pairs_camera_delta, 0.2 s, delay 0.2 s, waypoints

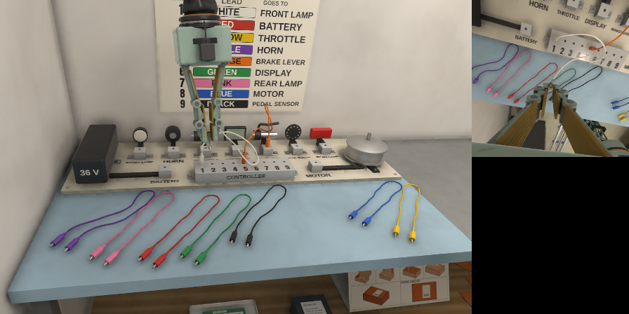R -67 -61 829, 5 95 31, 96 -13 25, 12. Base. Camera 1414, 6 -87 -49

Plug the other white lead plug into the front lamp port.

position x=-75 y=-49 z=+44 rotation rx=+12.2 ry=+0.0 rz=+4.3 grip=-12 | base forward=-1 left=+0 turn_left=+0.0
